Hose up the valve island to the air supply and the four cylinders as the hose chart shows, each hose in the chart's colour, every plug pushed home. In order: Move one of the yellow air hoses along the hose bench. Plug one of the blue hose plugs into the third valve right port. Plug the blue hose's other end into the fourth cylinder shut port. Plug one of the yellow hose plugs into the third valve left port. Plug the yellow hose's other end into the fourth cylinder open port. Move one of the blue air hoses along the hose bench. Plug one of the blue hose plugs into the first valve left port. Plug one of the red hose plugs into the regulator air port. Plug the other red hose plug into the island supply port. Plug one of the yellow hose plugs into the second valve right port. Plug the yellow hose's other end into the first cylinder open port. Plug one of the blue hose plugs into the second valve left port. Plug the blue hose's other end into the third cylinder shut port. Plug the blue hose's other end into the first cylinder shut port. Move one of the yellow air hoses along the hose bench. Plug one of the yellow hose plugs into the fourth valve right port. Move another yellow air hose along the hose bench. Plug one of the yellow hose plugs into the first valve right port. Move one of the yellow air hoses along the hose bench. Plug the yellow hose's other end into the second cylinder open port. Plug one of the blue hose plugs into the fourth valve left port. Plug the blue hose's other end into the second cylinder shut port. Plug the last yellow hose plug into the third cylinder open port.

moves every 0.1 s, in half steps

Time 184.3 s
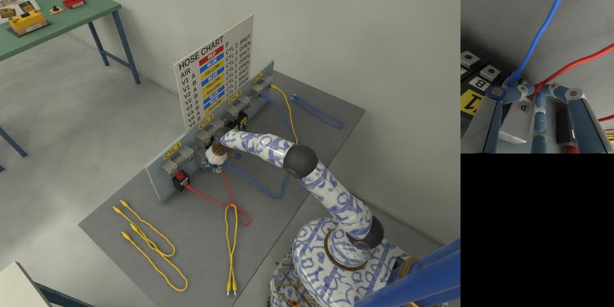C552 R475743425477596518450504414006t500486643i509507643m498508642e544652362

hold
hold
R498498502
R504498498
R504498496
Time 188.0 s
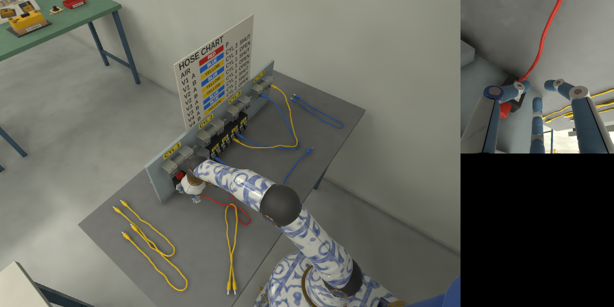C552 R454735384476595518450504414028t500478646i519511647m481511646e523643322

B500532500
B500524500
B500515500
hold
hold
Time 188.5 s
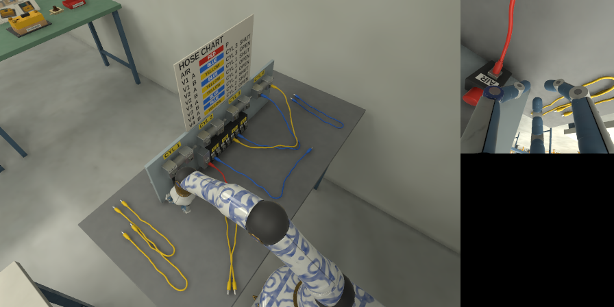C552 R447735375476595519450504414028t500478646i519511647m481511646e516643313

R502500500500502500500t500499500m499500500
R504500494498508502500t500496500i503502500m496502500
R506500490494518502500t500496500
R514500484490532504500
R520504472486548506500
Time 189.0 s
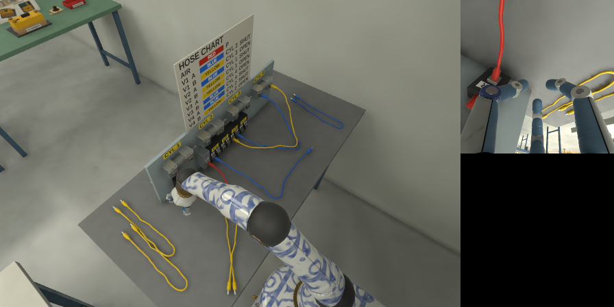C552 R448735374477596518438500421035t500475646i522513647m478513646e517642311

R526504460482564508500i501500500
R530504456480576508500
R534504454478584506500
R536504450478588506500e504488454
R536506450478590508500e506488452
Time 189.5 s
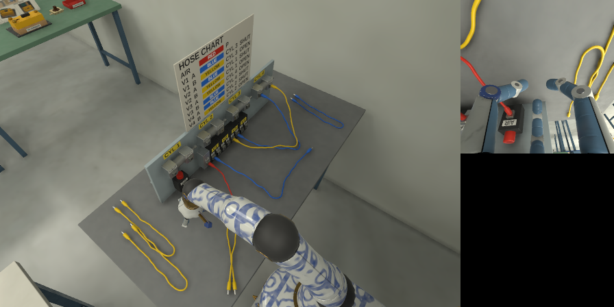C552 R457737361481597515403483484036t500474646i523513647m477513646e519637301

R534504450480590506500
R534504450480590506500
R534506450482588506500
R536506450482590504500
R536504450482590502500
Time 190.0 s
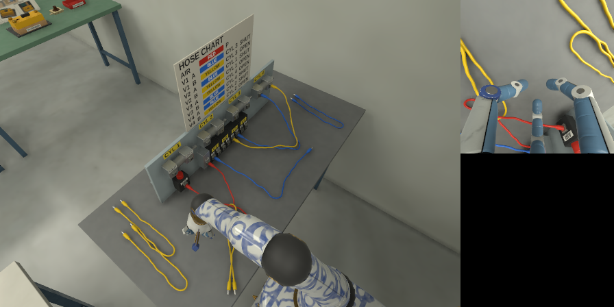C552 R467738347485598512427481565036t500474646i523513647m477513646e523634289

R534504450484588502500e510496456
R534506450484590504500e508498452
R536506450486592502500
R536506452486592500500
R536506450486592500500
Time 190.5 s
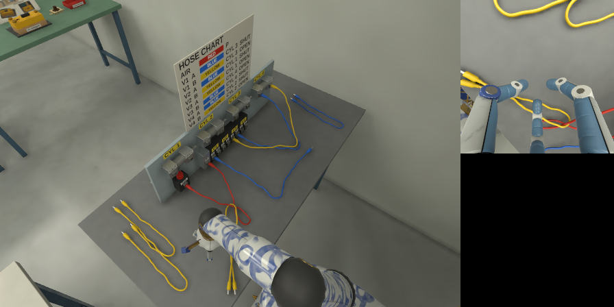C552 R477740334491599508503493600036t500474646i523513647m477513646e526633277

R534504450488590500500
R534504450490592500500e510510442
R534506450490592498500e506518436
R536506450490590498500e506520436
R536506452492590496500e506522436
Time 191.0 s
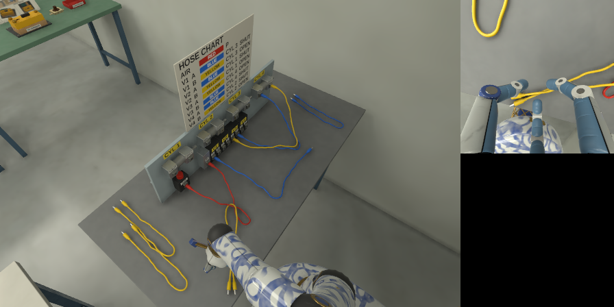C552 R486741320495600504578502562036t500474646i523513647m477513646e530636261

R534508452492588496500e504528436
R530510454494584496500
R526516462496570496500
R522524472496556496500
R514528482496536498500
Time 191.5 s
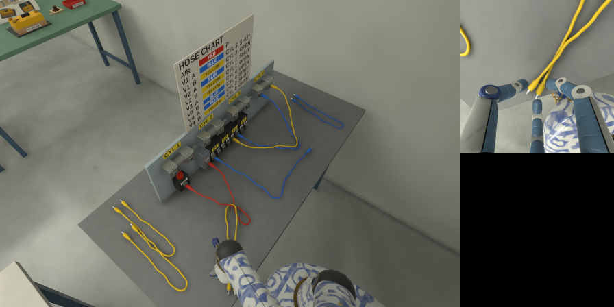C552 R494745308499600501600501495036t500474646i523513647m477513646e531643246

R508526488498522498500
R506520494500510498500
R502514498
R500506500500500500500
hold
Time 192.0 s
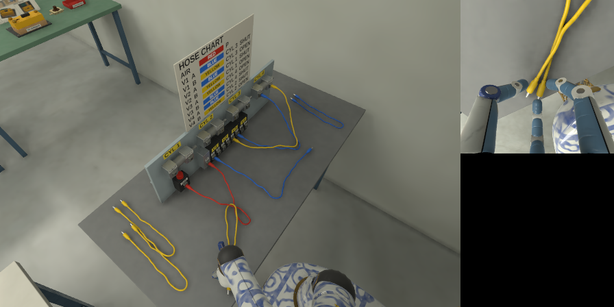C552 R496750306500600500599500485036t500474646i523513647m477513646e528646245

R500500500
hold
hold
R494504498500498500500
R488510498500496500500
R490514498
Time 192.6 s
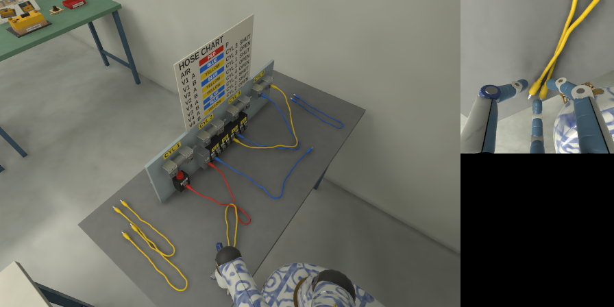C552 R494752306500600500599500487036t500474646i523513647m477513646e527646245

R494516498
R498516498
R498516500
R500512500
R500510500
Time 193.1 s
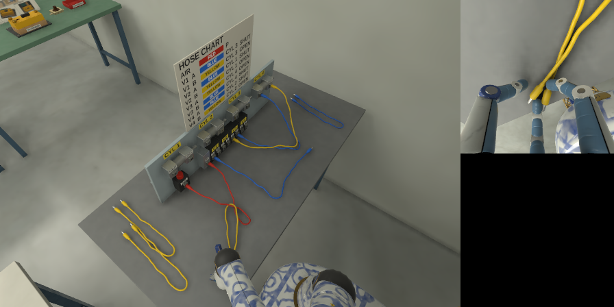C552 R493755306500600501599500487035t500474646i522513646m477513646e525648245

hold
hold
R504506498m501500501
R508502498
R510504498i502501502
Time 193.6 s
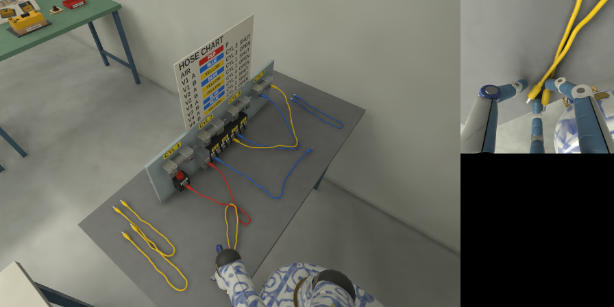C552 R494755306500600501599500487034t500474646i522510645m477513647e525648245

R510504496i502503503
R508504496i502505503
hold
Ri502508503
R502506498498500500500i502509503
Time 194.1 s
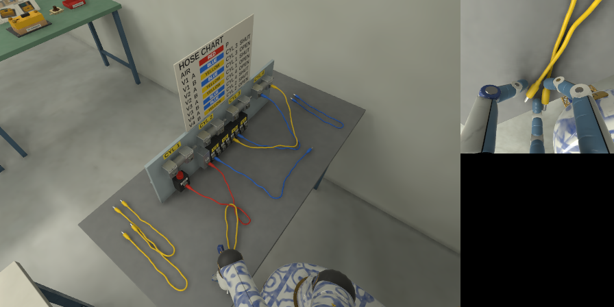C552 R495755306500600501599500487034t500474646i522508646m478513647e526647245

Ri503510503
R502506500i503511503
R500508502498502500500i503512503m500500499
R500512502498504500500i503512503
R502514500498504500500i504512504
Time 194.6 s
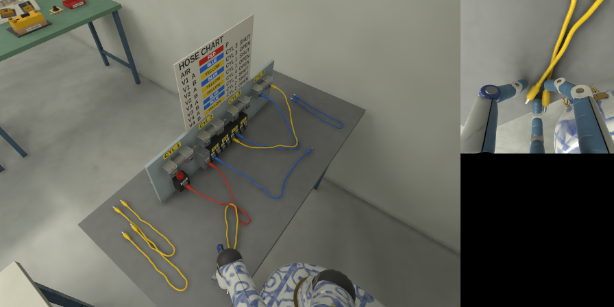C552 R495756306500600501599500486033t500474646i520510645m478513646e525648245

Ri505512505
Ri506513505
Ri507514505
hold
Rt500502500i503508504m502499500
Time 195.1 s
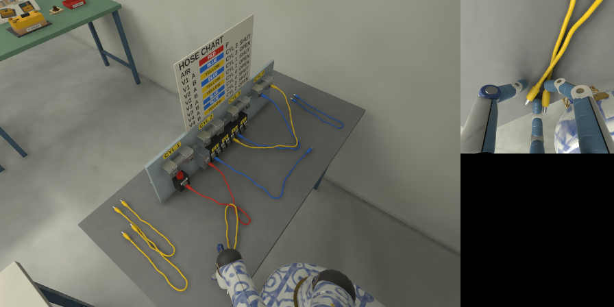C552 R495756307500600501599500485033t500474646i520511644m478513646e525648245

R504510496t500505500i500502503m504498500
R502508496i499501502
R502508496t500505500i503503502m504498500
Rt500505500i503504502m504498500
Rt500505500m504498500
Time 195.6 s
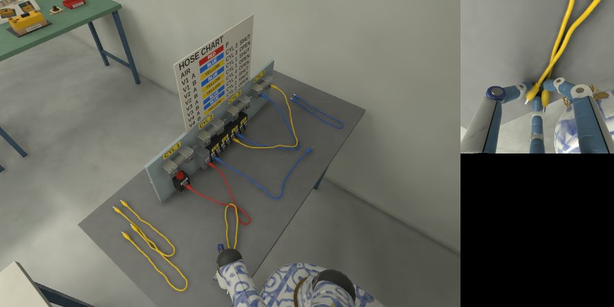C552 R495756306501600501599500485024t500481646i520509644m483510646e525648245

Rt500505500i503505503m504498500
R500508498t500499500m504498500
Rt500505498i498501501m506496497
R502510498t500514493i486494495m517490490
R502512498t500523487i476489487m525485481
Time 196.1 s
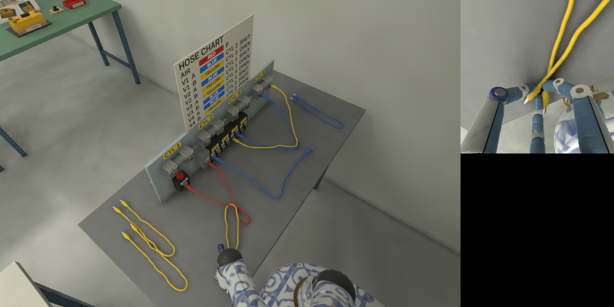C552 R495756307500600501599500485014t500487645i517508643m490509645e525648245

R500514496i477489488m523485483
Rt500516491i485492492m516487488
R500512496t500516491i484491492m516486488
Rt500517490i483491491m517486487
Rt500518490i482490491m518485487
Rt500519490i481490490m519485486
Rt500519489i480489489m519484485
Rt500520488i479489488m520484483
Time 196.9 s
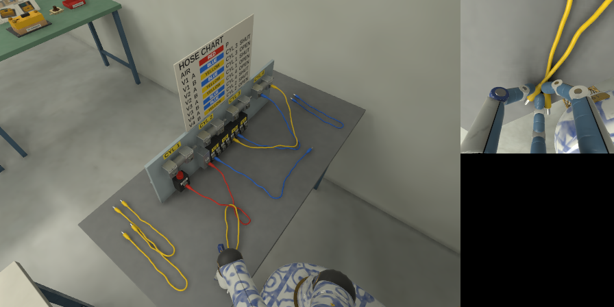C552 R495756307500600501599500485011t500488645i515508642m493509643e525648246

R500506496
R500500496
R500490496
R500482498t500521488i479488487m518482484
R500474500t500518489i481490488m514483487
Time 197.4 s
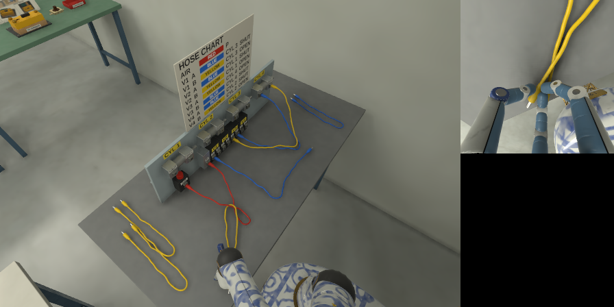C552 R495753306500600500599500485009t500489644i514507643m500511641e526647245

R500470500t500514493i486493492m507485492
R500470500i486493492
R500476500t500509496i487497493m506489494
R500486500t500512494i484495492m510488492
Rt500496504i503506505m491499507
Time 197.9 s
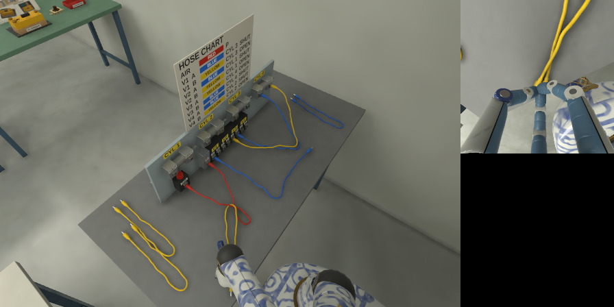C552 R495747306500600500599500485000t500495643i511502642m501506640e531645245

Rt500497504i502506505m491498507
Rt500499503i500504503m493497505
Rt500497501m493501502
Rt500489500i504503501m489505501
R502500502t500484500i509506501m486507501
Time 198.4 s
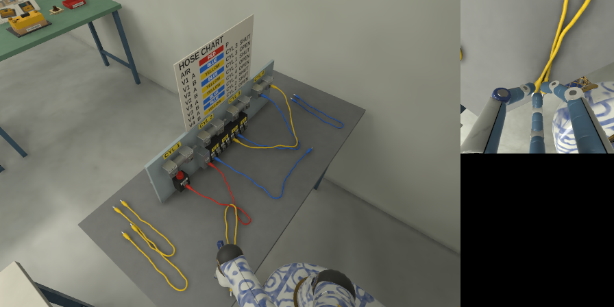C552 R495747306500600500599500485015t500485647i514508647m487508647e531645245

Rt500486500i509506500m488507500
hold
Rm496502500
hold
R500504500
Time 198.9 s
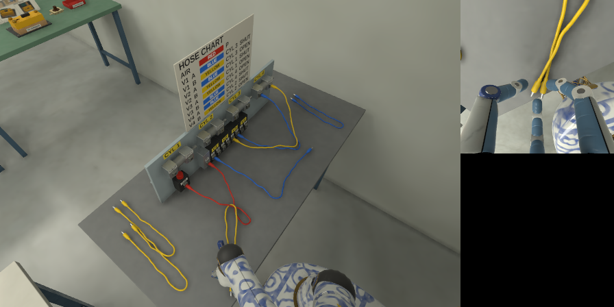C552 R495747306500600500599500485035t500474647i522513646m478513647e531644245

R500508500
R500510500
R500510500
R500508500
hold
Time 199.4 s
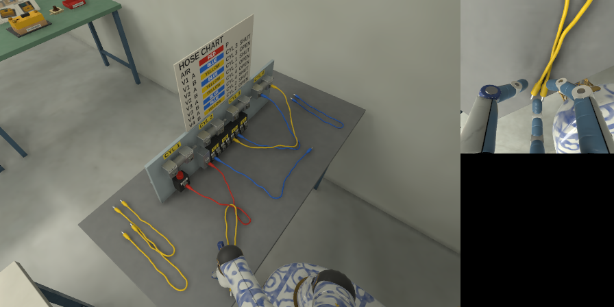C552 R495750306500600500599500485035t500474647i522513646m478513647e529645245

hold
R500500492
R500502482
R500504470
R498506462
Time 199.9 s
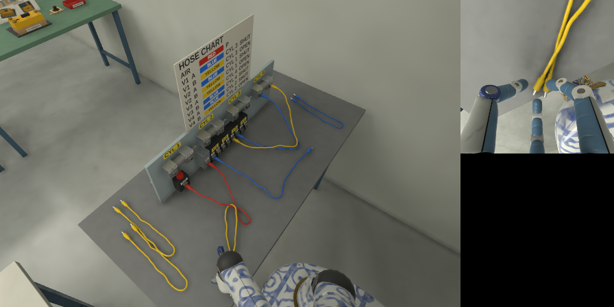C552 R495751301500600500599500485035t500474647i522513646m478513647e531646243

R498508460
R500508462
R500510472
R500512484
R498514494
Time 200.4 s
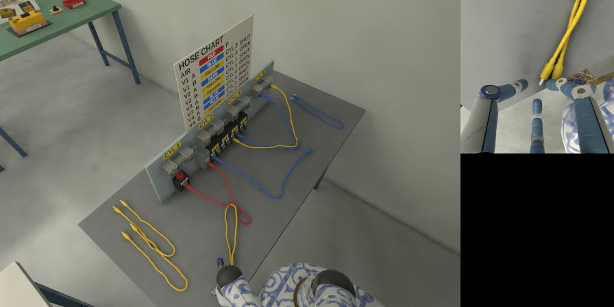C552 R495754294500600500599500485035t500474647i522513646m478513647e535647238

R500516498
R500514500
R498508500e492508498
R494504502e492508498
R490500504e490504502
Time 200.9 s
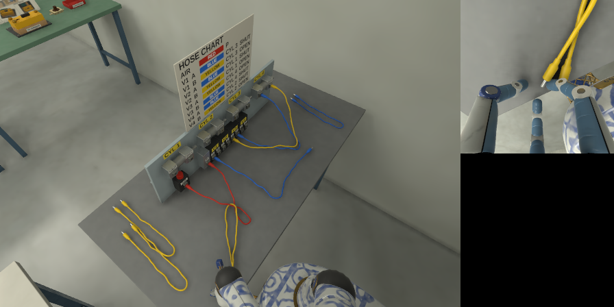C552 R494756294500600500599500485035t500474647i522513646m477513647e533649238

R482500506e484504504
R476500508e480508506
R472502510m502494499e478510506
R470502512m504491498
R468500510m506486497
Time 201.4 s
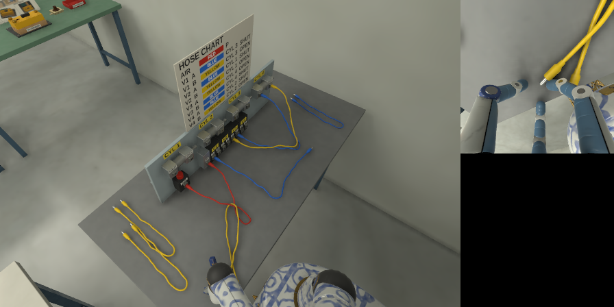C552 R488756296501600500599499486037t500474647i522513646m477517647e528651239

R474498508m503488498
R488486508m500497500
R496478510m498500501
R500478518
R504484526
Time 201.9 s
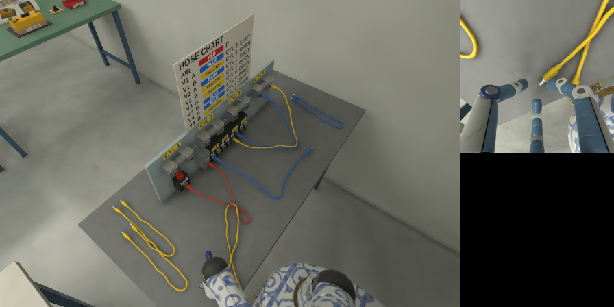C552 R485752300500600500599500485035t500474647i522513646m478512646e527650241

R504490524m500501500
R504492518
R502496510
hold
hold
hold
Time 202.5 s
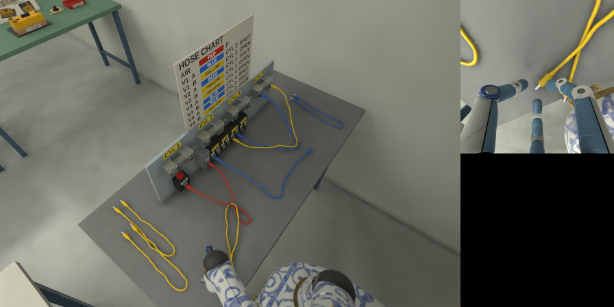C552 R486751303500600500599500485035t500474647i522513646m478513646e525649243

R506498506500506500500
R510494512500514500500
R514496516500518500500
R516498518500520500500
R514502516500518500500
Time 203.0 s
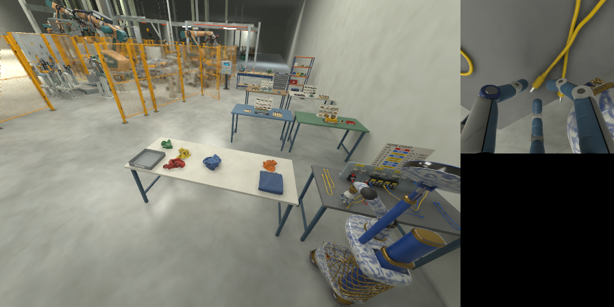C536 R818818497500600500516500401035t500474647i522513646m478513646e776717438

R516504494500514500500
R509502495500508500500
R503500499
hold
hold
R500508500500502500500
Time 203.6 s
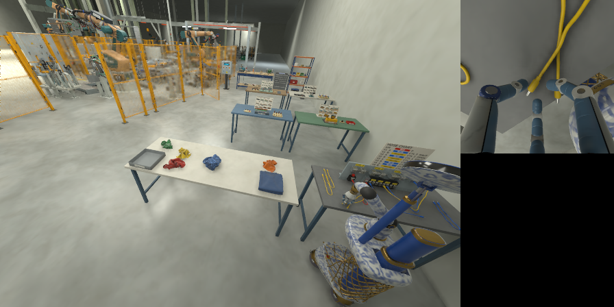C536 R820819496500600500509500400035t500474647i522513646m478513646e776717439

R500516500500506500500
R500522500
R501526498500504500500
R500522500
R500514500
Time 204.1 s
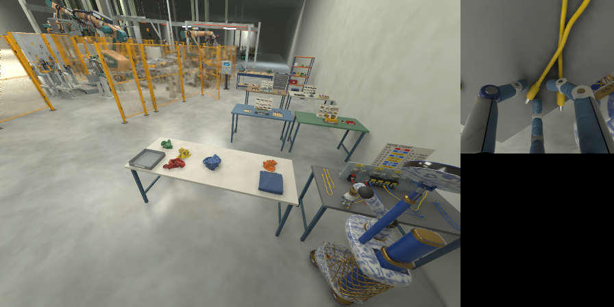C536 R820824496500600500505500400035t500475646i522513646m478513646e775720442

R501508498
Ri501500501
Ri501500501
hold
Rt500502501i499499501m501499501
Rt500504501i497498501m503498501
R500508500t500505500
Rt500506500i496497500m505497500
